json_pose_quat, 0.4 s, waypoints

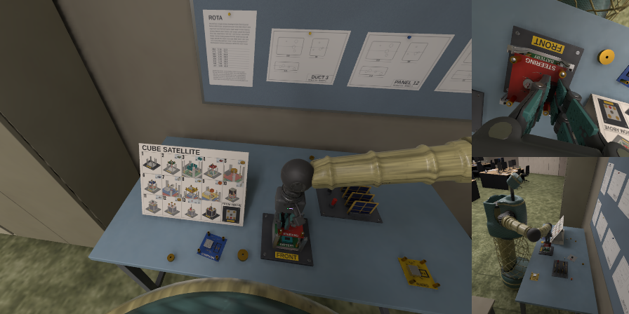R 509 -26 124, 0 0 -100, -16 99 0, 12. Base. Camera 129 24 745, 70 22 -68, 30 -95 0
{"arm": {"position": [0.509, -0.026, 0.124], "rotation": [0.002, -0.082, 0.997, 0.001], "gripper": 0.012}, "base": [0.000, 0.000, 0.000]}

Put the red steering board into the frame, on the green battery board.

{"arm": {"position": [0.509, -0.026, 0.074], "rotation": [-0.001, -0.085, 0.996, -0.001], "gripper": 0.000}}
